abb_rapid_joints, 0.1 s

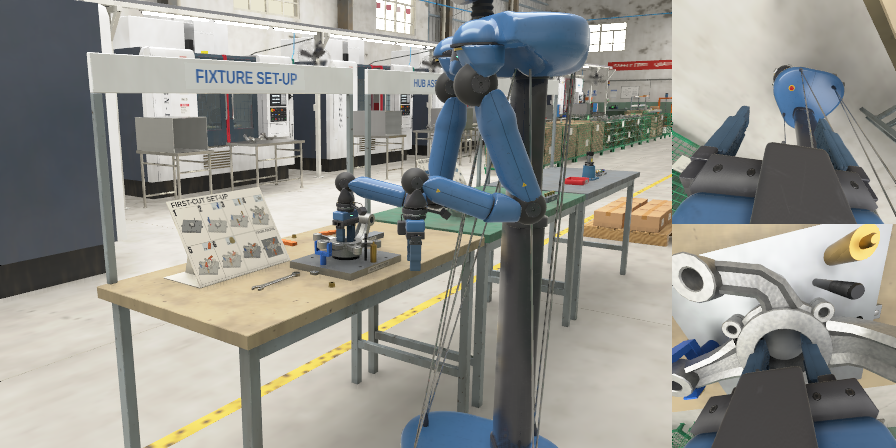R joints 8 1 102 0 -104 28, 438 -263 923, 0 0 -100, -58 -81 0, 47. L joints 4 -31 141 0 -110 -4, 235 226 991, 0 0 -100, 0 -100 0, 94. Torso joints 806. Base. Camera 373 1862 1432, 5 -98 -20, -100 -5 -1
T_ROB_R: MoveAbsJ [7.7,1.1,102.4,0.0,-103.6,28.1], vmax, fine, tool0;
T_ROB_R: g_MoveTo 46.6;
T_ROB_L: MoveAbsJ [3.8,-31.2,141.1,0.0,-109.9,-3.8], vmax, fine, tool0;
T_ROB_L: g_MoveTo 94.0;
Set_torso [806.3];
Set_base [0.0,0.0,0.0];

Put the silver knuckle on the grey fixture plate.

T_ROB_R: MoveAbsJ [7.5,0.8,102.4,0.0,-103.2,28.2], vmax, fine, tool0;
T_ROB_R: g_MoveTo 86.6;
T_ROB_L: MoveAbsJ [3.8,-31.2,141.2,-0.1,-110.0,-3.8], vmax, fine, tool0;
